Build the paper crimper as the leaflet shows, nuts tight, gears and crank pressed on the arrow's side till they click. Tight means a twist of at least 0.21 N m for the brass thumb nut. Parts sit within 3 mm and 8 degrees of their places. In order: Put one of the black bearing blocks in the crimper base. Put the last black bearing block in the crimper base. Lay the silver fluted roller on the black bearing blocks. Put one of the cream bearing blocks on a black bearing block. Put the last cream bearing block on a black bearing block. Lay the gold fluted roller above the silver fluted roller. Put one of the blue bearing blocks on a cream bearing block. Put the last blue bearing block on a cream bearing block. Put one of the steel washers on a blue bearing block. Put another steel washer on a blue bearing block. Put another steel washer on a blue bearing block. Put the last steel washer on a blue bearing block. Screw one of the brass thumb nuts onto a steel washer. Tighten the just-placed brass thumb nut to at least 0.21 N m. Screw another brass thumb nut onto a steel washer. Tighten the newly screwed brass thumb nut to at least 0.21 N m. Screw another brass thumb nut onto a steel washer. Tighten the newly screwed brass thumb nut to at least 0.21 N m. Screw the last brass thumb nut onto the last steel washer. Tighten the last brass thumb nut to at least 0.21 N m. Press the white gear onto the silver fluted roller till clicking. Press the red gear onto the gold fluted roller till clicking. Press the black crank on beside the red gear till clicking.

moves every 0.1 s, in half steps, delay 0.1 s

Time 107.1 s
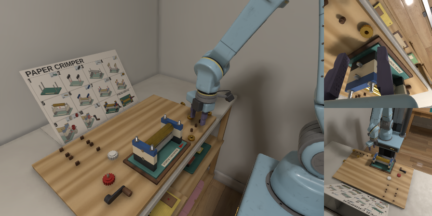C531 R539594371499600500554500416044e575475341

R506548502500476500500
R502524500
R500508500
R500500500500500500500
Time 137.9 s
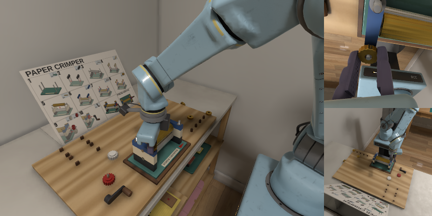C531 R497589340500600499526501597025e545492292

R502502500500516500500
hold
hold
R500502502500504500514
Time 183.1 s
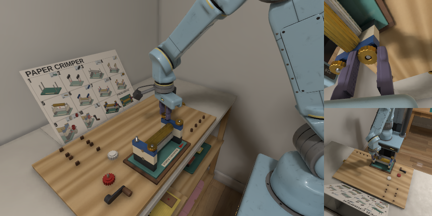C531 R505588379500600500454500589026e549485334

R514500503500620500500
R514500499500610500500
R510500497500590500500
R508500497500566500510
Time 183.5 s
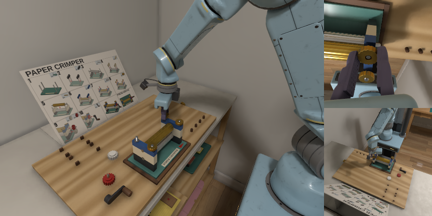C531 R507588379500600500535500594026e546487327

R504500498500534500500
hold
hold
R500500502500490500500
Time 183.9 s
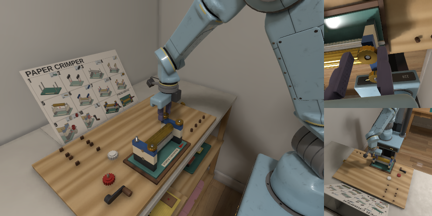C531 R508588379500600500556500583037e544488324

R498500506500468500500
R495500508500438500500
R489500507500408500500
R486500503500390500500
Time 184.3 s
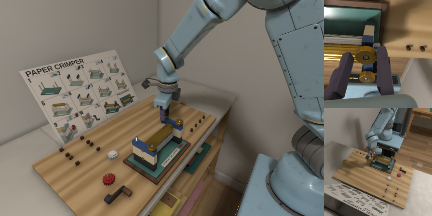C531 R507588380500600500526500597037e545487327

R484500499500382500500
R484500495500382500500
R485500491500382500500
R487500487500380500500
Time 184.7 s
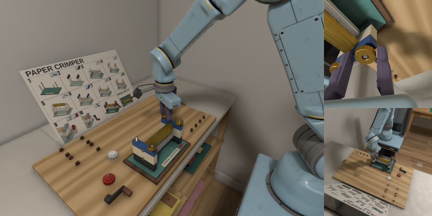C531 R504588379500600500443500582037e549486334

R489500485500380500500
R493500485500382500500
R497500484500382500500
R503500482500380500500
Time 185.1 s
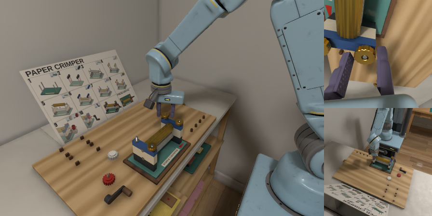C531 R502588376500600500400500506037e552485340

R505500482500382500500
R509500485502382500500
R511500487502380500500
R515500489500382500500
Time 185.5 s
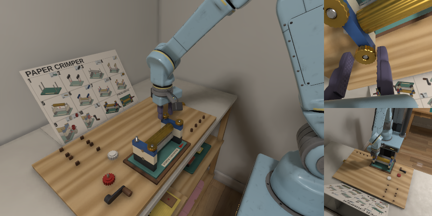C531 R503588373500600500432500426037e557483344

R516500495500384500500
R516500499500386500500
R516500501500386500500
R516500503500388500500
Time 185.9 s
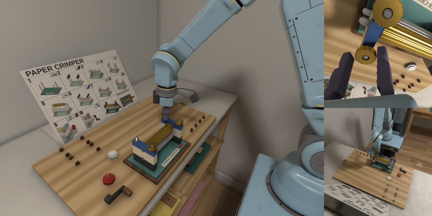C531 R507588372500600500513500401037e562482349

R515500507500390500500
R513500511500392500500
R511500513500390500500
R507500513500392502500
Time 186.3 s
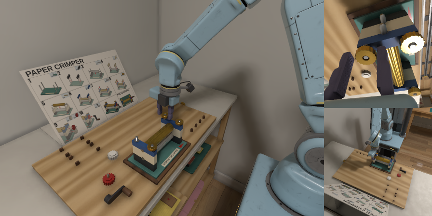C531 R510588374500600500582500443037e566482354

R503500514500394502500
R503500518500392500500
R499500516500394500500
R495500516500394500500
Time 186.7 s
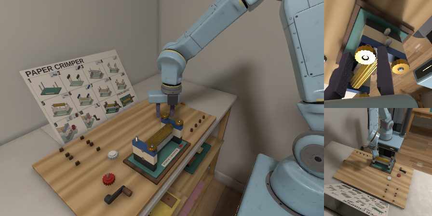C531 R510588377500600500598500519037e570484361

R491500513500396500494
R489500507500414500500
R490502499500438500465
R494502498500466500500
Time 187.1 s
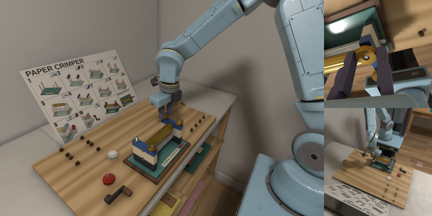C531 R509588379500600500563500578029e572487368

hold
hold
hold
hold
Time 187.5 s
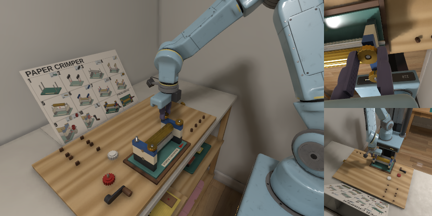C531 R508588379500600500555500584027e572487370

R502502498500528500500
R504502496500558500500
R507502492500584500500
R507502490500600500500
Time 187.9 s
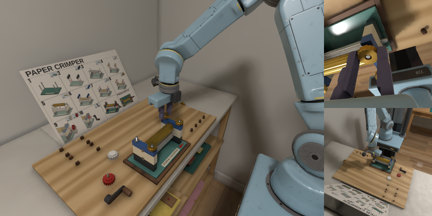C531 R509588378500600500576500565027e571487368

R505502488500610500500
R503502488500612500500
R499502488500610500500
R497502488500612500500
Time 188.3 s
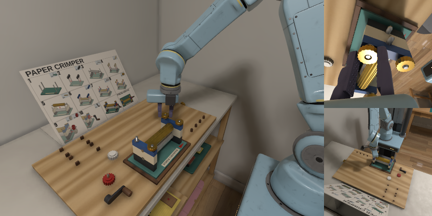C531 R510588376500600500599500489027e569484360

R493502489500612500500
R491502489500612500500
R490502493500610500500
R488502495500610500500
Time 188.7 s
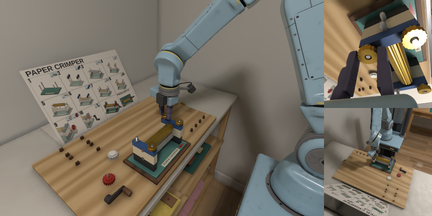C531 R508588373500600500558500419027e565482353

R488502497500610500500
R486502499500612500500
R488502503500612500500
R488502505500614502500
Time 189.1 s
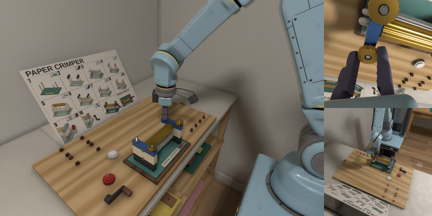C531 R506588373500600500479500402027e561482348

R489502507500616502500
R491502511498616500500
R493502512498616500500
R495502514500618500500
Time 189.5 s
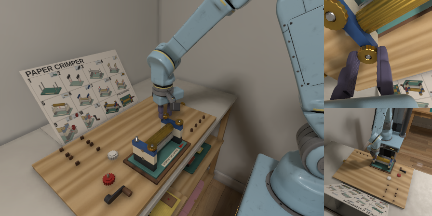C531 R503588374500600500412500452027e556483343

R499502514500616500500
R501502514500616500500
R505502514500616500500
R507502513500618500500
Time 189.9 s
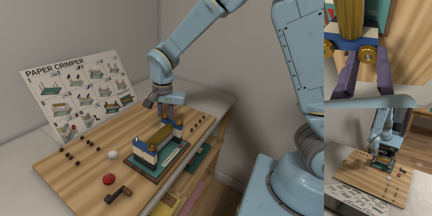C531 R503588377500600500407500536027e552484339

R509502511500618500500
R511502509500616500500
R514502505500618500500
R514502503500618500500
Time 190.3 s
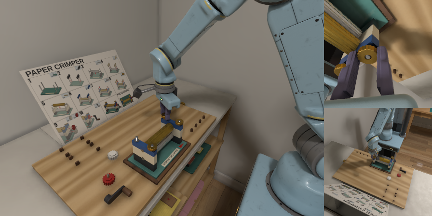C531 R505588379500600500468500595027e548486333

R514502499500616500500
R512502497500616500500
R512502495500606500500
R508502495500586500500
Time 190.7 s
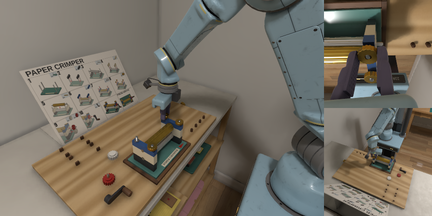C531 R508588379500600500552500586027e544488325

R506502496500558500510
R502502498500528500500
hold
hold
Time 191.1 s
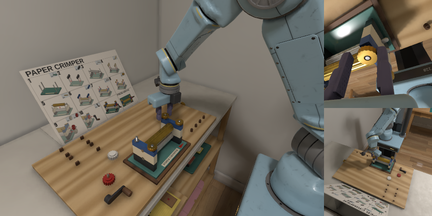C531 R509588378500600500579500562037e541489321

R500500502500488500500
R500500506500462500500
R497500510500432500500
R491500511500406500500
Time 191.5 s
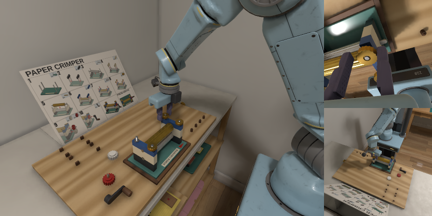C531 R509588379500600500565500576037e542489322

R485500507500390500500
R484498503500386500500
R484498499500384500500
R484500497500384500500
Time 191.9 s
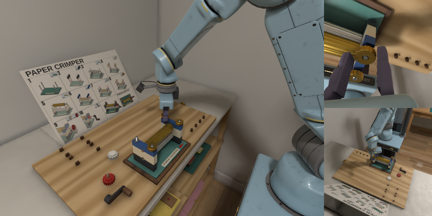C531 R506588380500600500489500599037e546487330

R485500493500384500500
R487500489500386500500
R489500487500386500500
R493500485500384500500
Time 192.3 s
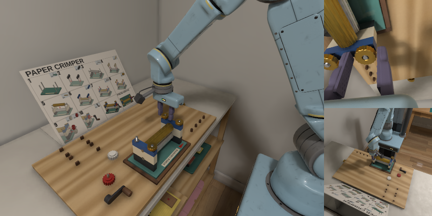C531 R503588378500600500417500555037e550485336

R497500484500384500500
R499500482500384500500
R503500482500384500500
R507500485500384500500
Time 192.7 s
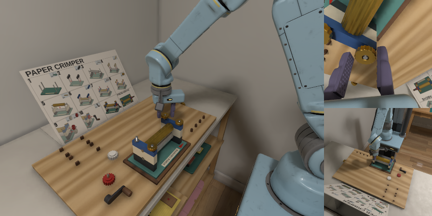C531 R502588375500600500404500472037e553484341

R511500487500384500500
R513500489500384500500
R515500491500384500500
R516500495500386500500
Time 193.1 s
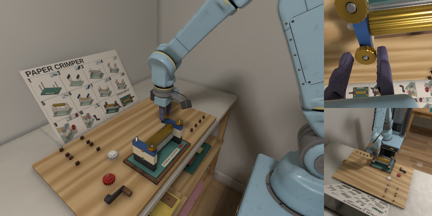C531 R505588372500600500460500408037e558483345

R516500499500390500500
R516500503500392502500
R516500505500390502500
R513500509500390500500
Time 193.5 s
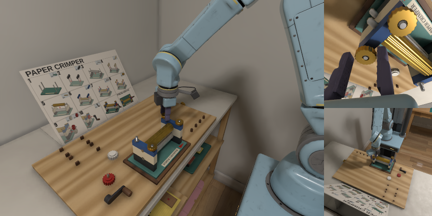C531 R508588372500600500541500409037e563482350

R511500511502390500500
R509500515500388500500
R507500515500390500500
R503500516500390500500
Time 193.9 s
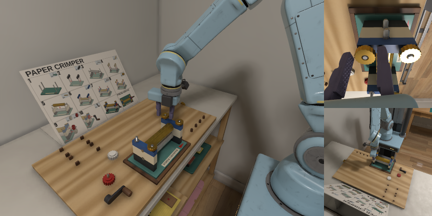C531 R510588375500600500595500469037e568482356

R501500516500388500500
R495500518500388500500
R493502515500392500494
R489500509500406500500
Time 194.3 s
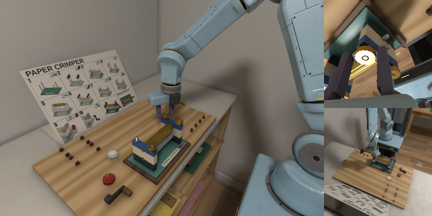C531 R510588378500600501587500550037e571485364

R490500501500426500464
R492500497500456500500
hold
R500502500498498500500
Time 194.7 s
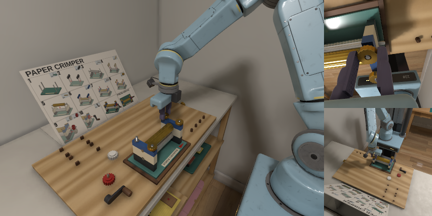C531 R508588379500600501555499583027e572487369

hold
hold
R502500498500528500500
R506500496500558500500
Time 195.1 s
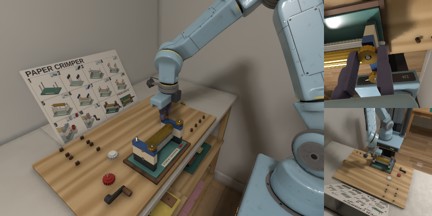C531 R508588379500600500557500582027e572487370

R507502492500584500500
R507502490500600500500
R505502488500608500500
R503502488500610500500
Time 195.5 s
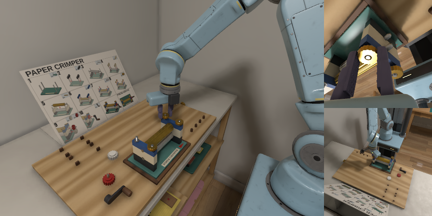C531 R509588377500600500595500530027e570485364

R499502488500612500500
R497502488500610500500
R495502490500610500500
R491502489500612500500
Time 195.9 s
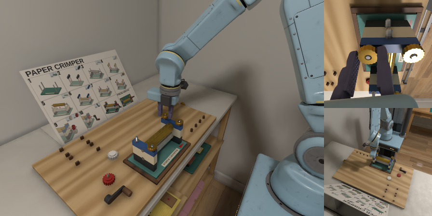C531 R509588374500600500586500450027e567483357

R491502491500610500500
R488502495500612500500
R486502497498612500500
R486502499498614500500
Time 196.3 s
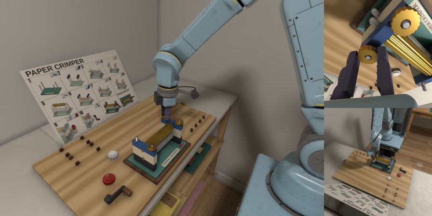C531 R507588373500600500521500402027e563482350

R486502503500616500500
R488502505500616500500
R489502509498616500500
R489502511498618500500
